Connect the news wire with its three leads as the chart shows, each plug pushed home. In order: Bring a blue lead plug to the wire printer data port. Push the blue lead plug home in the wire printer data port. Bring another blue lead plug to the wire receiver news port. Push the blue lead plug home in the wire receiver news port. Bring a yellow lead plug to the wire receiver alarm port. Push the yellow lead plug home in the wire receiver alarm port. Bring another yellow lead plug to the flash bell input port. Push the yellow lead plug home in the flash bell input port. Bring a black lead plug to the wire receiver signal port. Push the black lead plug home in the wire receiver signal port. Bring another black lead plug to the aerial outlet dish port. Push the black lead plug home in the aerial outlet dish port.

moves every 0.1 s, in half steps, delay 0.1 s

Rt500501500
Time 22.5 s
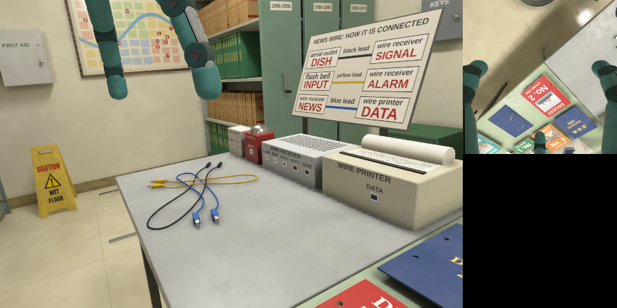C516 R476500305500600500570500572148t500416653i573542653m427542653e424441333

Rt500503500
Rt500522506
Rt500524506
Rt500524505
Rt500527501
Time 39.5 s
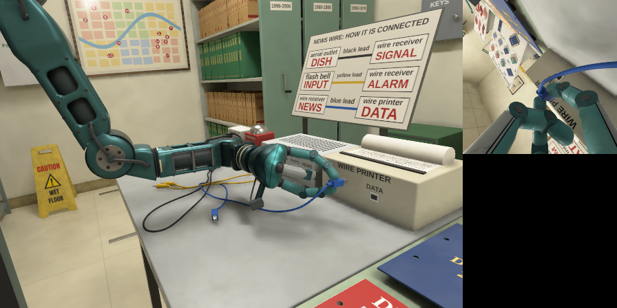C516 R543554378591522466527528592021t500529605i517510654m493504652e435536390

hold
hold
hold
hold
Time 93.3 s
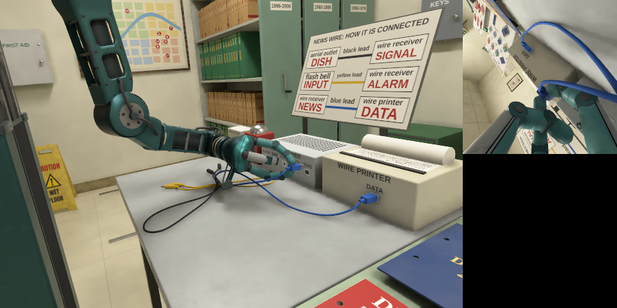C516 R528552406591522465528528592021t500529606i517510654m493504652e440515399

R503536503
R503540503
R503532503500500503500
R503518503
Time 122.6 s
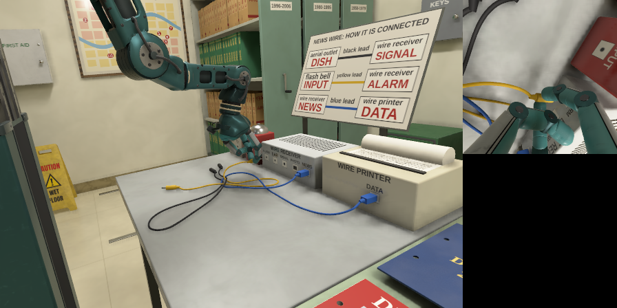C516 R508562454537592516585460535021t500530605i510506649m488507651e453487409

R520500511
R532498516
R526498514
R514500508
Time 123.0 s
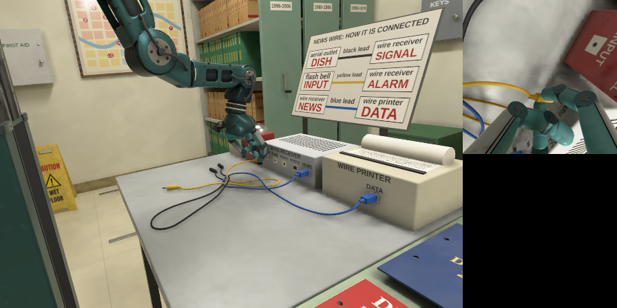C516 R513562456537592515585460535021t500530605i510506649m487507651e458485412

R509498505
R510498504
R510498504t500499499
R511498505t500499498
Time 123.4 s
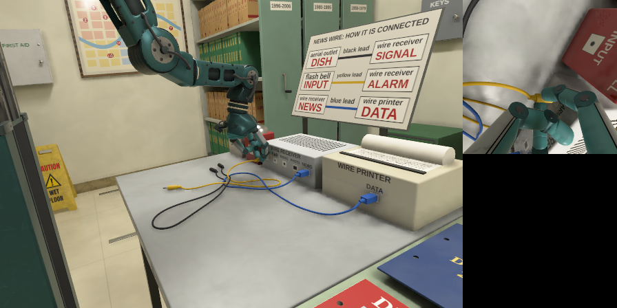C516 R513562456536592515585461535020t500529605i509505649m487508651e459485413

hold
hold
hold
Rt500500501i507504499m494503500
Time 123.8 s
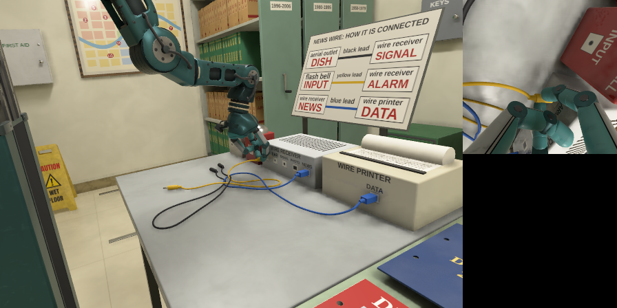C516 R514562457536592515585460535020t500529603i509505649m487508651e459485413

Rm493504499
Rt500501502
Rt500501502i509505501m496502500
Ri504502503m501500501
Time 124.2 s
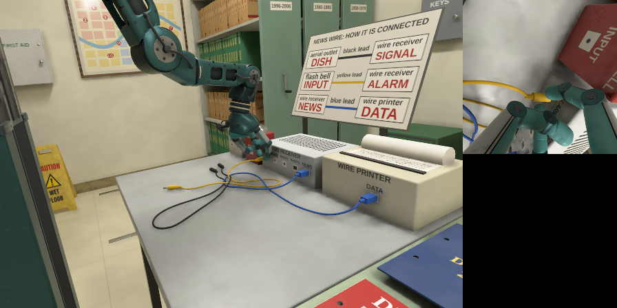C516 R515562457537592516585460535029t500529605i516509648m481511650e460484413

Rt500500498i501500503m502499502
Rt500499497i497498502
Ri498499502
hold
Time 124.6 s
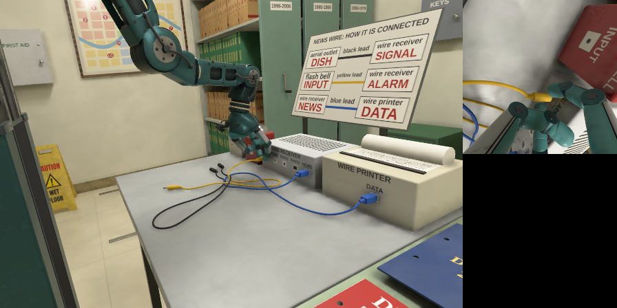C516 R515562457537592516585460534030t500529603i517510651m482510652e459484413

hold
R490502493503494494500t500500501
R480504486505488489500
R473508482505486486500t500501502
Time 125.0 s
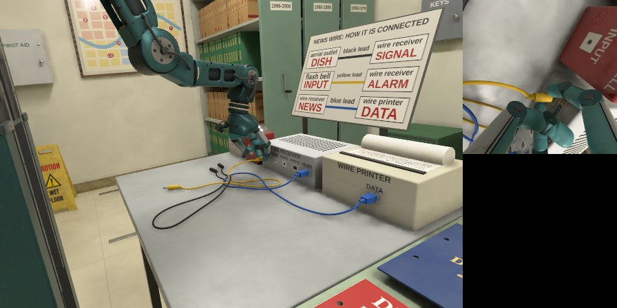C516 R514562456538591517583458536030t500529603i517510652m482510652e458485412

R477506484505486486500t500501502
R486504492t500501502
hold
Rt500500501
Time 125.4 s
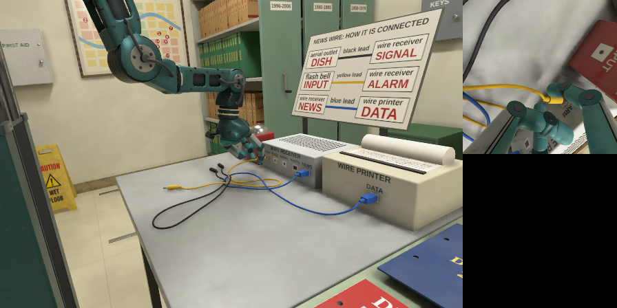C516 R510563454544587523577450541030t500530606i517510652m482510652e450488406

R501500501
Ri493496501m507496501
Ri486492492m514492492
Ri486492492m514492492
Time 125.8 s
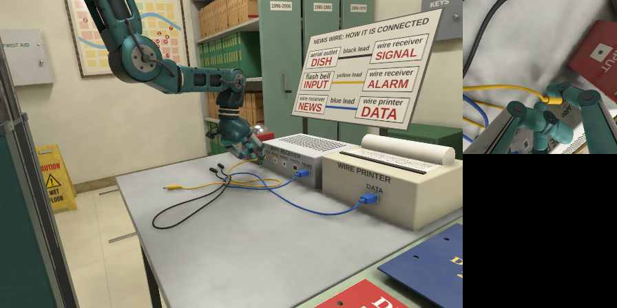C516 R510563454544587523577451541026t500530607i515509653m485509653e450488406

Ri486492492m514492492
Ri487492491m513492491
R499500499
Rt500499498
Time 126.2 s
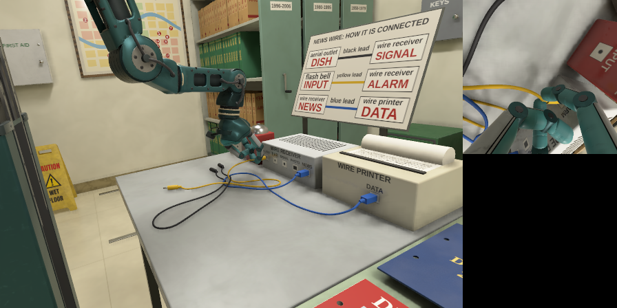C516 R510563454544587523577451541017t500530607i509505649m491505649e450488406

Rt500499497
hold
hold
R500502503
R506502506
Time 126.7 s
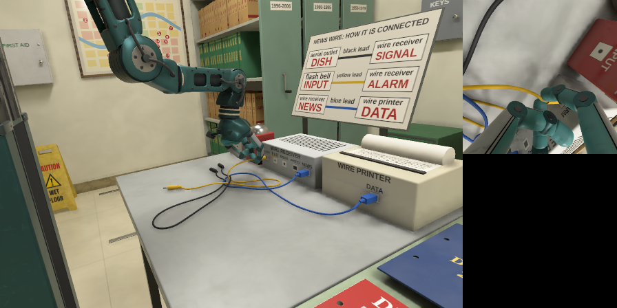C516 R510563454544587523577451541017t500529604i509505649m491505649e450488406

R510500507
R514498508
R519498512t500501503
R522496515t500501502
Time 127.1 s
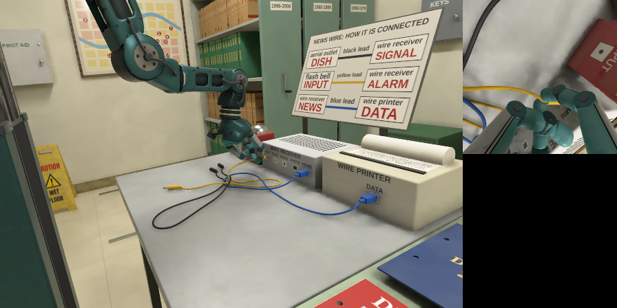C516 R511564454543587523577451541016t500529604i509505648m491505649e451488407

R524496515t500500499
R529494516
R532494519
R530496518
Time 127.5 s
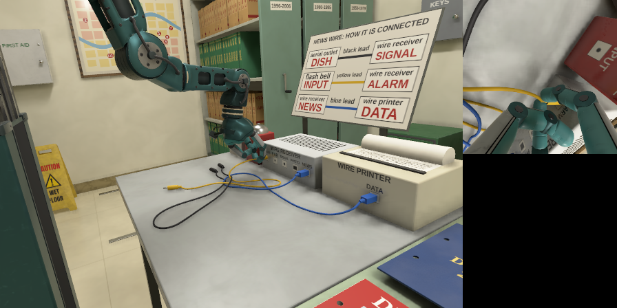C516 R512564455542588523577452541016t500529604i509505648m491505648e453487409

hold
hold
hold
hold
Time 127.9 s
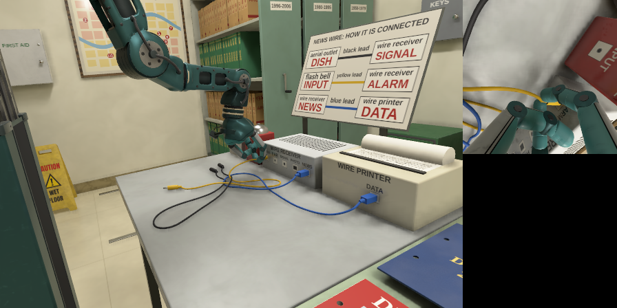C516 R512564455542588522578452542016t500529603i509505648m491505648e454487409

R523494514
R516496510
R510496507
R503498503
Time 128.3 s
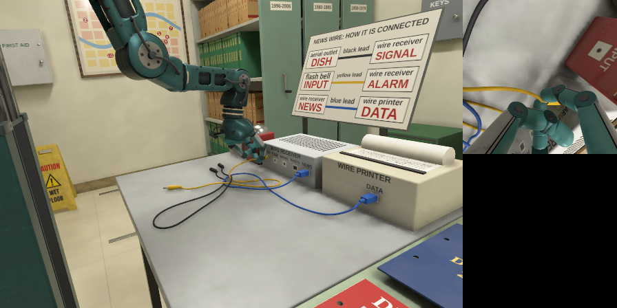C516 R512564455543588523577452541016t500529604i509505648m491505648e453487409

R499498499
R493500496
R493500496
Rt500500501
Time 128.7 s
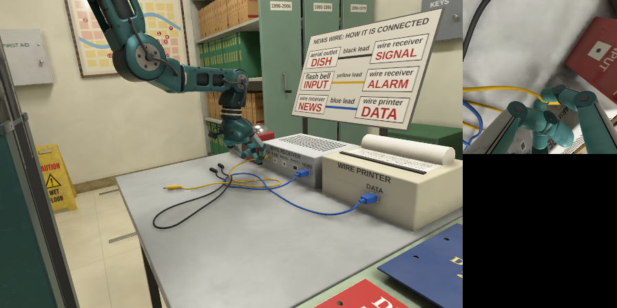C516 R512563455544587523577450541017t500529603i509505648m491505649e451488407

hold
Rt500500502
Rt500501502i503502499m497502499
Ri507504499m493504499
Rt500500498
Rt500499497i507504499m493504499
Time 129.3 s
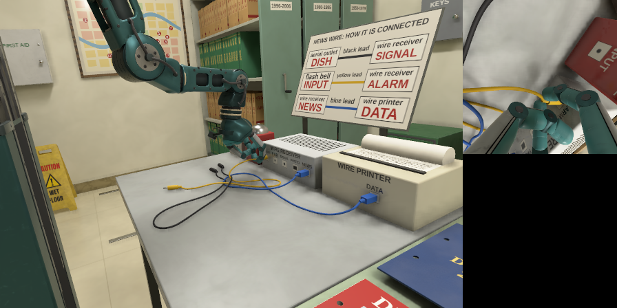C516 R511564455544587523577450541021t500529606i512507648m489507648e451488407

Ri503502503m496502503
Ri499500503m500500503
Ri496498502m504498502
Rt500500501i498499502m503499502
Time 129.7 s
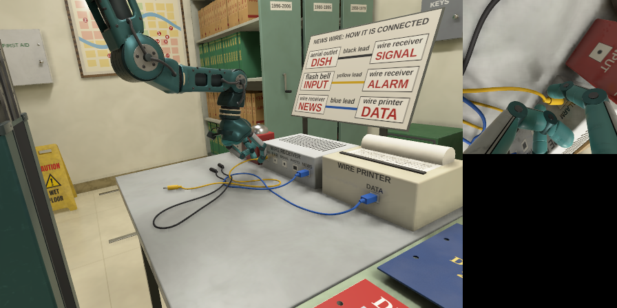C516 R511564455544587523577451541029t500529603i517510650m483510650e451488407

Rm501499502
Rt500501502i501500502
Rt500501502
Rt500501502
hold
R499496499
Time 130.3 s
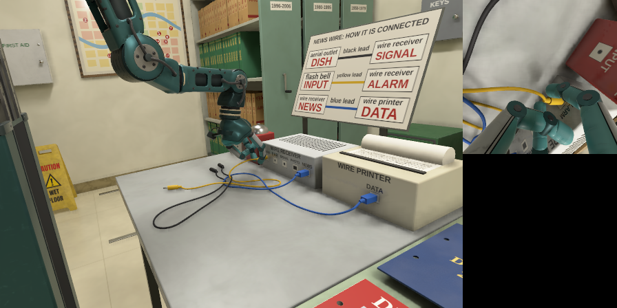C516 R511564455544587523577451541027t500530606i516509652m485509652e451488407

R487480493
R476462488500496500500
R469464487500478500500
R468476484499458499500
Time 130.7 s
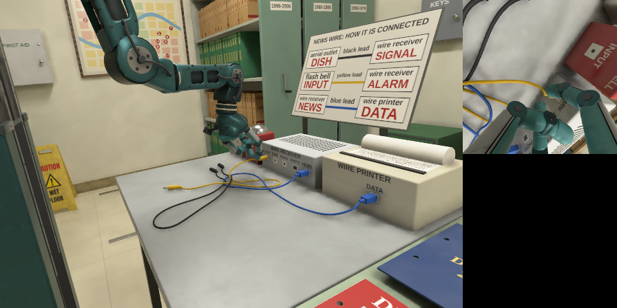C516 R508558453543587524576451543027t500530606i516509652m485509652e448489404

R467488482499446499500
R464492482499442499500
R463492484500442500500
R461492483500442500500
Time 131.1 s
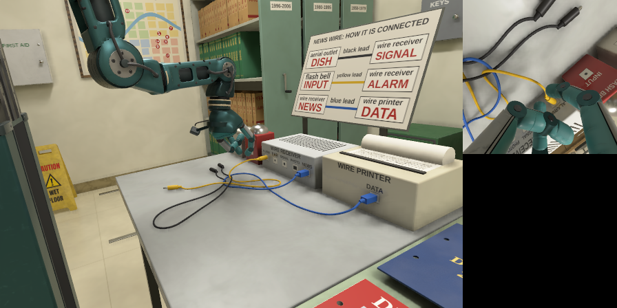C516 R499556450530587540551450571027t500530606i516509652m485509652e440491397

R461494483499440499500
R463496484499440499500
R463496484497440500500
R463498484497440500500
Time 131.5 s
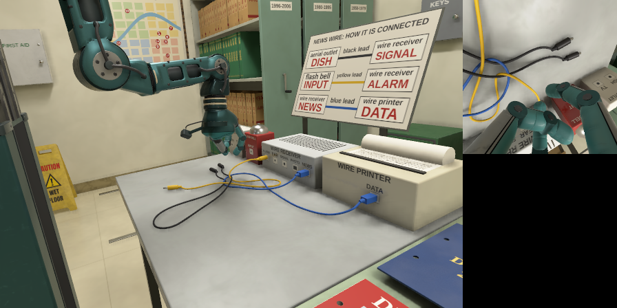C516 R491554447511587548517451586027t500530606i516509652m485509652e436491394

R463498487500440500500
R461500485500440500500
R461502485499440499500
R463502484499440499500
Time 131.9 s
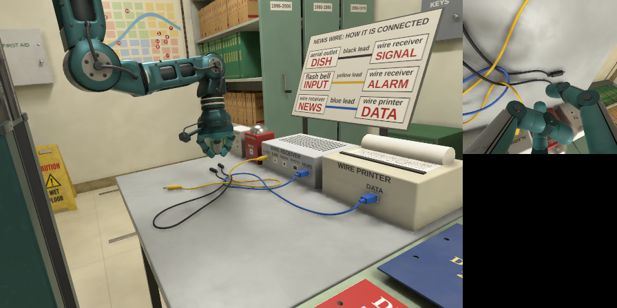C516 R484554444493587548484451586027t500530606i516509652m485509652e433491392

R461504485499442499500
R461504485499442501500
R461506485499440501500
R463508487500440500500
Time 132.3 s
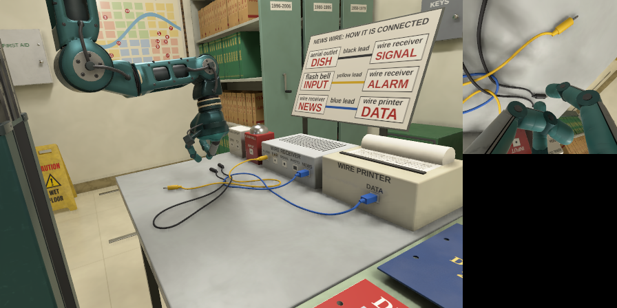C516 R474555440472588539447452570027t500530606i516509652m485509652e430491389

R460510487499440499500
R460510487499442499500
R461510485499442499500
R463512487500440500500
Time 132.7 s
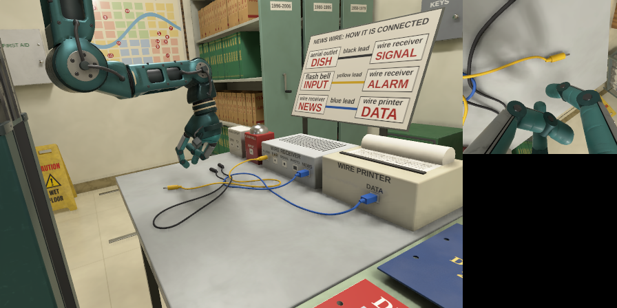C516 R467557437461588525425453546027t500530606i516509652m485509652e428490387

R462512488500440500500
R460514487499442501500
R464514488500448500500
R470512491500456500500
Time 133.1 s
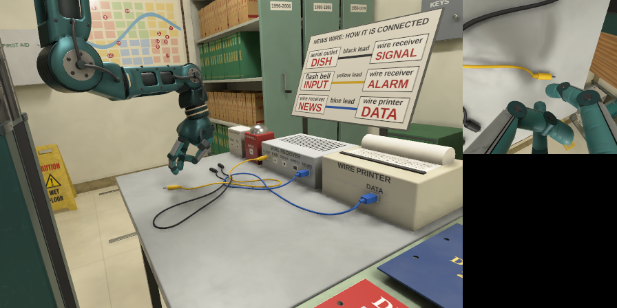C516 R459560434454588506412453512027t500530606i516509652m485509652e427490384

R481508493500474500500
hold
hold
hold
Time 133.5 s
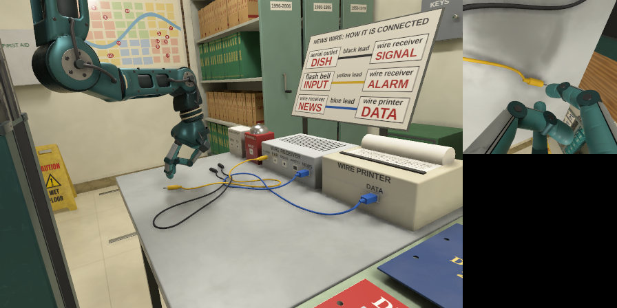C516 R456561433453588499412453497027t500530606i516509652m485509652e426490382

R501524501500500500500
R501546501500498500500
R501550501
R500538503
